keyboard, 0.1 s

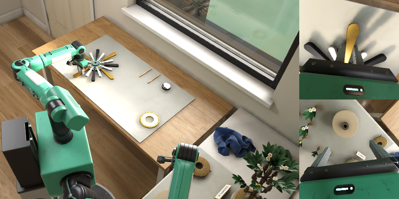R 199 1207 619, 1 100 1, -8 -1 100, 110. L -364 1514 1541, 0 100 0, -71 0 70, 21. Base. Camera 2317, 5 75 66, 100 -6 0

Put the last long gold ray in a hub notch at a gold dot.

L> x10
